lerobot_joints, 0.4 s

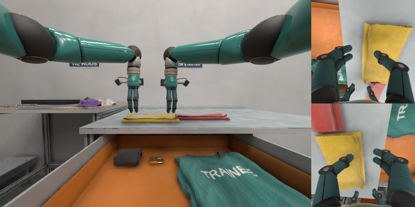R joints 119 35 -61 54 80 -99 -137, 666 -66 230, 8 2 -100, -100 -2 -8, 47, tips 0 -32 145, 12 32 147, -12 32 147. L joints 118 40 -62 60 -98 99 47, 660 96 233, 8 -1 -100, 100 3 8, 51, tips 0 35 145, 12 -34 146, -12 -33 147. Torso joints 331. Base. Head 0 3. Camera 180 0 276, 100 0 -5, 0 -100 0
{"right_j1.pos": 119.0, "right_j2.pos": 34.8, "right_j3.pos": -60.9, "right_j4.pos": 54.3, "right_j5.pos": 80.4, "right_j6.pos": -98.7, "right_j7.pos": -137.0, "right_grip.pos": 37, "right_thumb_x.pos": 0.0, "right_thumb_y.pos": -31.9, "right_thumb_z.pos": 145.4, "right_index_x.pos": 11.5, "right_index_y.pos": 31.5, "right_index_z.pos": 146.6, "right_middle_x.pos": -11.5, "right_middle_y.pos": 31.8, "right_middle_z.pos": 146.9, "left_j1.pos": 117.9, "left_j2.pos": 40.2, "left_j3.pos": -61.7, "left_j4.pos": 60.0, "left_j5.pos": -97.6, "left_j6.pos": 98.9, "left_j7.pos": 46.8, "left_grip.pos": 41, "left_thumb_x.pos": 0.0, "left_thumb_y.pos": 34.8, "left_thumb_z.pos": 145.3, "left_index_x.pos": 11.5, "left_index_y.pos": -33.6, "left_index_z.pos": 146.5, "left_middle_x.pos": -11.5, "left_middle_y.pos": -33.4, "left_middle_z.pos": 146.5, "t1.pos": 330.5, "forward.pos": 0.0, "left.pos": 0.0, "turn_left.pos": 0.0, "pan.pos": 0.1, "tilt.pos": 2.8}

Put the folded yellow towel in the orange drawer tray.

{"right_j1.pos": 119.5, "right_j2.pos": 29.8, "right_j3.pos": -61.7, "right_j4.pos": 43.3, "right_j5.pos": 79.5, "right_j6.pos": -96.6, "right_j7.pos": -144.2, "right_grip.pos": 41, "right_thumb_x.pos": 0.0, "right_thumb_y.pos": -34.5, "right_thumb_z.pos": 145.7, "right_index_x.pos": 11.5, "right_index_y.pos": 33.8, "right_index_z.pos": 147.0, "right_middle_x.pos": -11.5, "right_middle_y.pos": 33.8, "right_middle_z.pos": 147.3, "left_j1.pos": 117.2, "left_j2.pos": 38.2, "left_j3.pos": -62.5, "left_j4.pos": 54.1, "left_j5.pos": -98.4, "left_j6.pos": 97.1, "left_j7.pos": 43.8, "left_grip.pos": 41, "left_thumb_x.pos": 0.0, "left_thumb_y.pos": 35.6, "left_thumb_z.pos": 145.5, "left_index_x.pos": 11.5, "left_index_y.pos": -34.2, "left_index_z.pos": 146.1, "left_middle_x.pos": -11.5, "left_middle_y.pos": -34.0, "left_middle_z.pos": 146.4, "t1.pos": 330.5, "forward.pos": 0.0, "left.pos": 0.0, "turn_left.pos": 0.0, "pan.pos": 0.1, "tilt.pos": 2.8}
